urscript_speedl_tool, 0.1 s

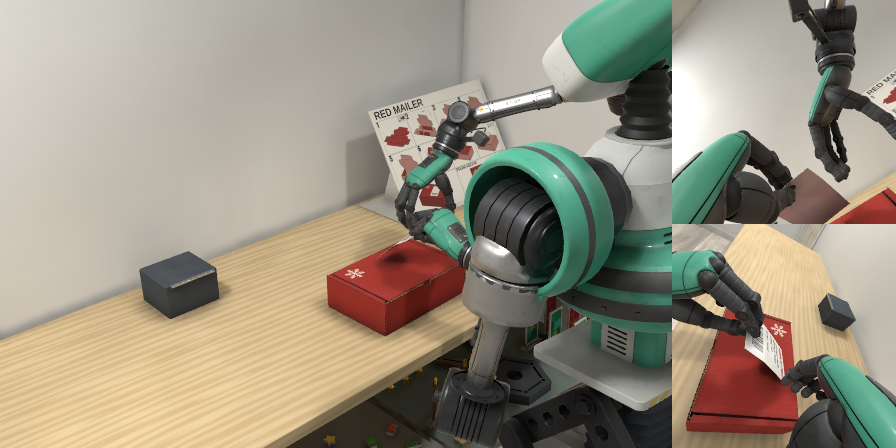R 175 686 1495, 10 99 -11, -94 5 -35, 80, tips 15 -1 124, 21 94 126, 4 94 126, -12 94 122, -27 94 107. L 140 670 1388, -59 47 65, 32 88 -35, 0, tips 14 -44 124, 20 -54 125, 7 -52 125, -10 -43 56, -22 -42 51. Base. Camera 1644, -1 42 91, 100 3 0

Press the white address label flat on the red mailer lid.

speedl(in_tool([0.000, 0.000, 0.000, 0.00, 0.00, 0.00]), a=5) # right
rq_move(43) # right
set_thumb([0.000, 0.000, 0.000]) # right
set_index([0.000, 0.000, 0.000]) # right
set_middle([0.000, 0.000, 0.000]) # right
set_ring([0.000, 0.000, 0.000]) # right
set_little([0.000, 0.000, 0.000]) # right
speedl(in_tool([-0.002, 0.105, 0.044, 0.00, 0.00, 0.00]), a=5) # left
rq_move(255) # left
set_thumb([0.000, 0.000, 0.000]) # left
set_index([0.000, 0.000, 0.000]) # left
set_middle([0.000, 0.000, 0.000]) # left
set_ring([0.000, 0.000, 0.000]) # left
set_little([0.000, 0.000, 0.000]) # left
set_base([0.000, 0.000, 0.00])
